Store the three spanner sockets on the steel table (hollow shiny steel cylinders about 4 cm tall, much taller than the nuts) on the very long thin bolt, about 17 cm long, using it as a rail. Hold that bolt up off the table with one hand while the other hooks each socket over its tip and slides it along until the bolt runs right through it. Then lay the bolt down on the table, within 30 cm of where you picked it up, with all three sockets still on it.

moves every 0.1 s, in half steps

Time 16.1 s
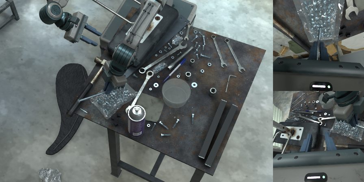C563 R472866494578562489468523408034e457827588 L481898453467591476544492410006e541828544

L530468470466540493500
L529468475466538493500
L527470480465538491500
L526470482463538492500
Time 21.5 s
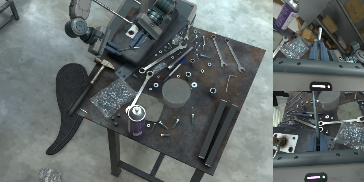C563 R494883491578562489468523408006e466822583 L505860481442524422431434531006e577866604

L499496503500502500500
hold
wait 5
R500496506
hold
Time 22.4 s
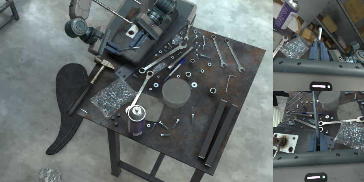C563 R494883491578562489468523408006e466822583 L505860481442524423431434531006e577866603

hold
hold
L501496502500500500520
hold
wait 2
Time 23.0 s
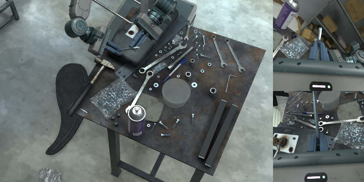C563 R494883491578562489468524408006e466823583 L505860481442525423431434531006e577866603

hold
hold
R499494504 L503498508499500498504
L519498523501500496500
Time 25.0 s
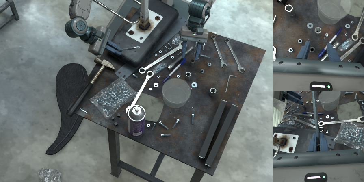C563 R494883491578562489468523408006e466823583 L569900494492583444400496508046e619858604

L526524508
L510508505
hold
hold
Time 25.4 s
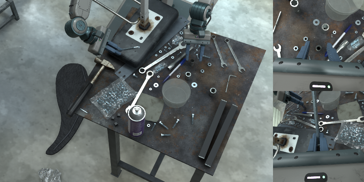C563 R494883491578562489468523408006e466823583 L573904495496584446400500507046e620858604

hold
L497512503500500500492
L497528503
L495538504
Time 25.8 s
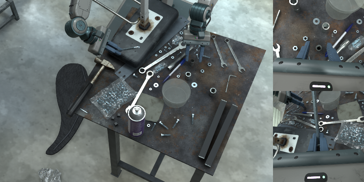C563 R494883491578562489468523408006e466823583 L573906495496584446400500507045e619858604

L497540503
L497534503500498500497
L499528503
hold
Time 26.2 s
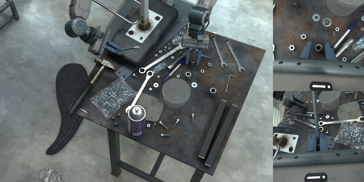C563 R494883491578562489468523408006e466823583 L572912495496584446400500507035e617859605

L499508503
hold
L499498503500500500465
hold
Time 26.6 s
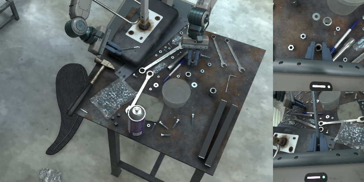C563 R494883491578562489468523408006e466823583 L572913495497584446400500506018e616860605

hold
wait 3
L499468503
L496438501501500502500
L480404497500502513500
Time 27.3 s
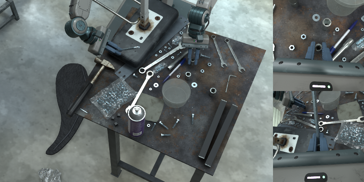C563 R494883491578562489468523408006e466823583 L572910495496584446400500506018e617859605

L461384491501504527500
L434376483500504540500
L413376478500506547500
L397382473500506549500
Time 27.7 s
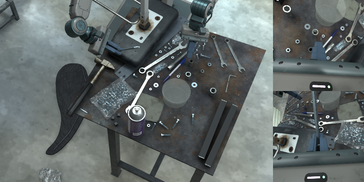C563 R494883491578562489468523408006e466823583 L564893493482582446402483508000e622856599

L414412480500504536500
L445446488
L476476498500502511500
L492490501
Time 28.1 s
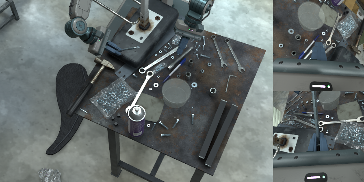C563 R494883491578562489468523408006e466823583 L554882490468579447406468509000e620856594

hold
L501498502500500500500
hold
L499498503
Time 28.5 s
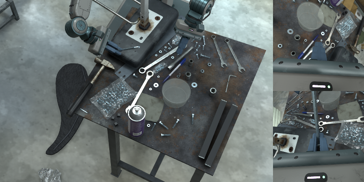C563 R494883491578562489468523408006e466823583 L554882490467578447406467510000e620856594

hold
R499496504 L503500503499500498540
L517516507499500492540
L536534512498498484540
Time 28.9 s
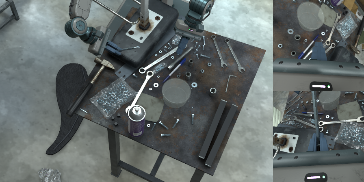C563 R494883491578562489468523408006e466823583 L554883490468579447406468510000e620856594

L558556520499496473540
L573568525498496465540
L575574526500496458536
L568576524500498458500
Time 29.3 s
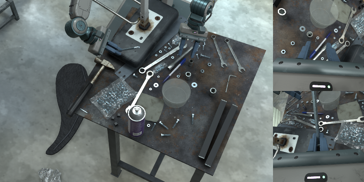C563 R494883491578562489468523408006e466823583 L564892493482582446402484508046e622856599

L549572518500498466500
L530564513500500477500
L515544507
hold
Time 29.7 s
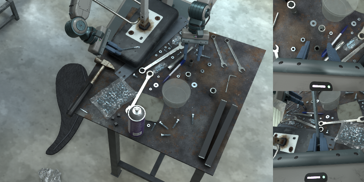C563 R494883491578562489468523408006e466823583 L570903495495584446400499508046e618858603

hold
L499500503499500498500
L499498503
hold
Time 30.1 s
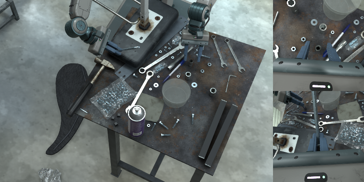C563 R494883491578562489468523408006e466823583 L571904495496584446400500508046e618859604

L499496503
hold
L499496503500500500492
L499510503
L501530504498500501489
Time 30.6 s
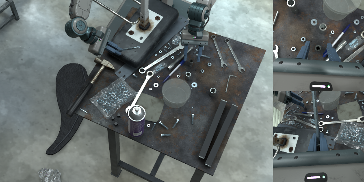C563 R494883491578562489468523408006e466823583 L571905495496584446400500508046e617859604

L501544504
L501548504
L499536503
L499520503
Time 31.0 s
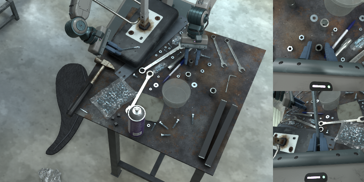C563 R494883491578562489468523408006e466823583 L571912495496584446400500508035e615860605

hold
L499500503500500500465
hold
hold
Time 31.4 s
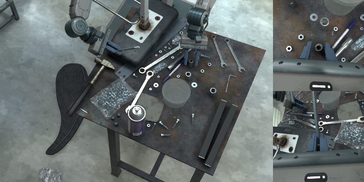C563 R494883491578562489468523408006e466823583 L571913495496584446400500508035e615860605

hold
hold
hold
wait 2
L499468503
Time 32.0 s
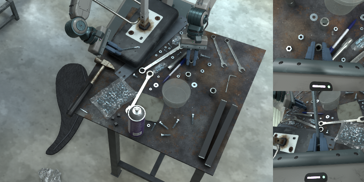C563 R494883491578562489468523408006e466823583 L571913495496584446400500508018e615860605

L496440499499500503500
L471410489498500511500
L439396479497502522500
L413388470497504533500
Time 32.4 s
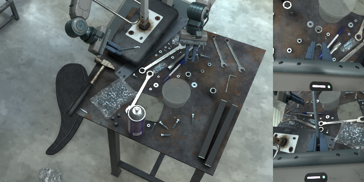C563 R494883491578562489468523408006e466823583 L566901493490583445401493508018e616859603

L396386465497506539500
L390386465496506542500
L389384470497508544500
L391382475497508544500
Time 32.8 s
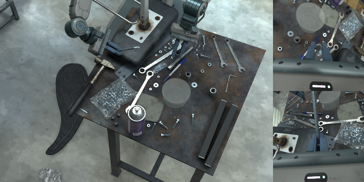C563 R494883491578562489468523408006e466823583 L549884487471578445405472512018e612860595

L393378479497510546500
L393376481499508545500
L394374483500506547500
L397372484500506547500
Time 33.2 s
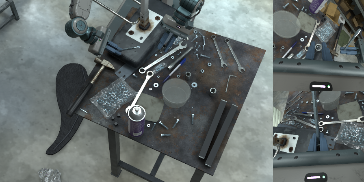C563 R494883491578562489468523408006e466823583 L533866484451568446414451515018e606859587

L403374490498508543500
L418384496497508539500
L435400502496508531500
L457432505
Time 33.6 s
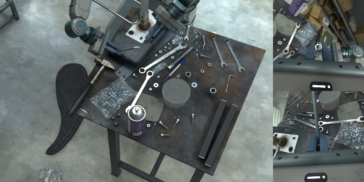C563 R494883491578562489468523408006e466823583 L521849483436557448427435519018e600859581

L476460504498504511500
hold
hold
hold
hold
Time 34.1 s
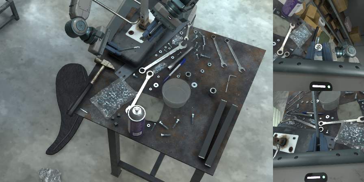C563 R494883491578562489468523408006e466823583 L519846483434554448429432520018e598859579

L495496485
L491496469502502499500
L487496458
L487500458
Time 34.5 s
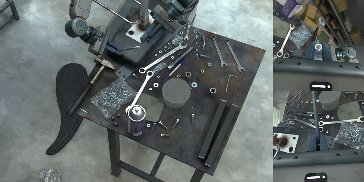C563 R494883491578562489468523408006e466823583 L518846480434555449429432520018e596858576

L487502469
L487504481
L489504493
L490504501
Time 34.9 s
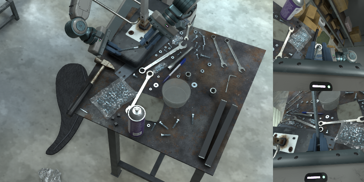C563 R494883491578562489468523408006e466823583 L516847475433555449429432520018e593857573

L490504501
L491504499
L490502497
L492500496
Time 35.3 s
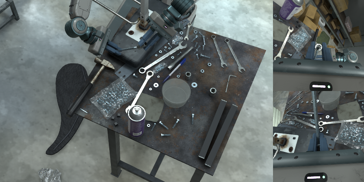C563 R494883491578562489468523408006e466823583 L515848475433555449429432520018e591857573

L493500498507508495500
L493500498516516492500
L494502500526524489500
L492504501531530487500
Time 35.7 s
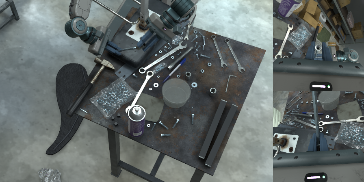C563 R494883491578562489468524408006e466823583 L514848474432560457428433520018e590856569

L492506503533532484500
L491504505533532484500
L494502506524524489500
L496498506
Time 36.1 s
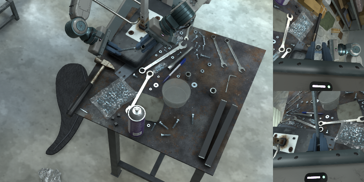C563 R494883491577562489468523408006e466823583 L513850474432571479426436521018e586850559

hold
hold
hold
hold
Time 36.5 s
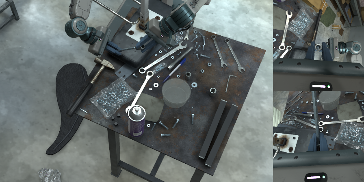C563 R494883491578562489468523408006e466823583 L513850474432572483426436521018e586849557

hold
hold
L497496503
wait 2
L497496503
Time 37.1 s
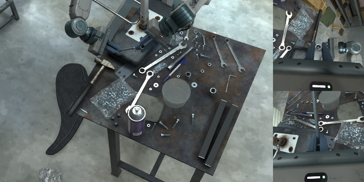C563 R494883491578562489468523408006e466823583 L512850474432572483426436521018e585849557

hold
hold
L491508510
L480520516
L468538524
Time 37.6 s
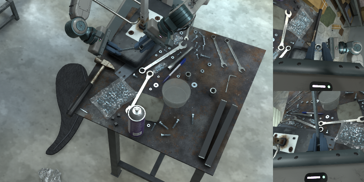C563 R494883491578562489468523408006e466823583 L511852475432572483426436521018e584850558

L461548529
L456556533
L455558535
L453558536
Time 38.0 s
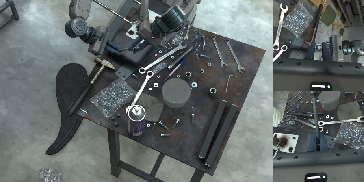C563 R494883491578562489468523408006e466823583 L504861479432572483426436521018e579854564

L453560536
L455558533
L458554532
L465544525
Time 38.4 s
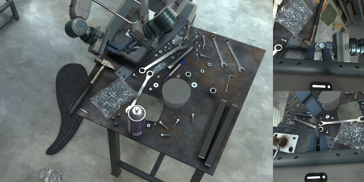C563 R494883491578562489468523408006e466823583 L498870484432572483426436521018e573857571

L470534522
L477526519
L482520515500500500517
L489512510
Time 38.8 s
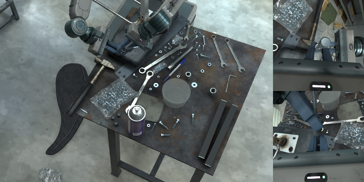C563 R494883491578562489468523408006e466823583 L494875487433572483426436521018e570858575

hold
hold
hold
hold
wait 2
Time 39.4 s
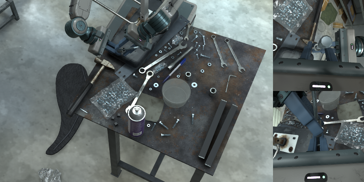C563 R494883491578562489468523408006e466823583 L494875487432572483426436521035e569858576

L516490526499500498500
L535484545499498496500
L576494545493496488500
L613508530487492477503
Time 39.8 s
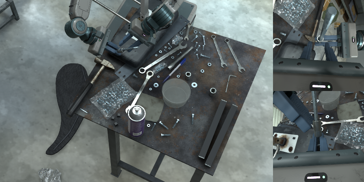C563 R494883491578562489468523408006e466823583 L500874492435573481424438521035e573860579

L641524507482490468500
L655530493480488463505
L658534484479488459500
L659534481479488459500
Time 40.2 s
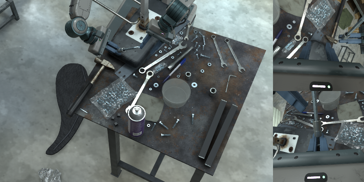C563 R494883491578562489468523408006e466823583 L523879490451582469413456522040e588861584

L658534477479488459500
L657536475479488459503
L652542469479486461500
L647552464480486463500
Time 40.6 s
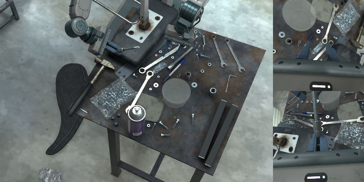C563 R494883491578562489468523408006e466823583 L547886486472586457404478519043e604860586

L634568458481484464500
L617580458482482466503
L584588468485484471500
L553582481488488479500
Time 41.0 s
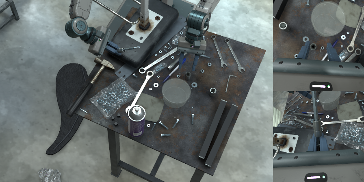C563 R494883491577562489468523408006e466823583 L564898479490585448401496512046e611858588

L525560493
hold
hold
L501502502499500498500
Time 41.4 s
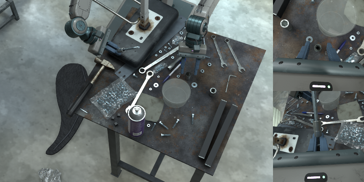C563 R494883491578562489468523408006e466823583 L567904478494584446401500510046e609859590

hold
hold
L499496503
L499498503500500500497
L499516503500500500497
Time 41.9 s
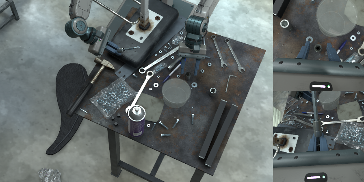C563 R494883491578562489468523408006e466823583 L566904478495584446401500510046e609859590

L501536502500500500495
L501548502
L501546502
L499530503
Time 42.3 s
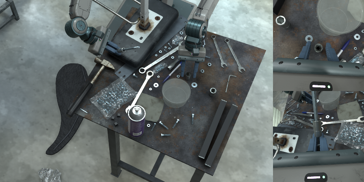C563 R494883491578562489468523408006e466823583 L567911478495584446401500510041e607860590

hold
hold
L499498504500500500460
hold
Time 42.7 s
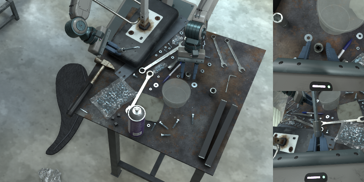C563 R494883491578562489468523408006e466823583 L567913478494584446401500510041e607860591

hold
hold
hold
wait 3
L501470502
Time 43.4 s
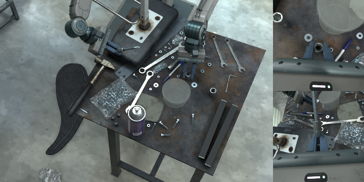C563 R494883491578562489468523408006e466823583 L567913478494584446401500510024e607860591

L496440501498500501500
L482404502499502509500
L462382507498502518500
L438372512497504529500
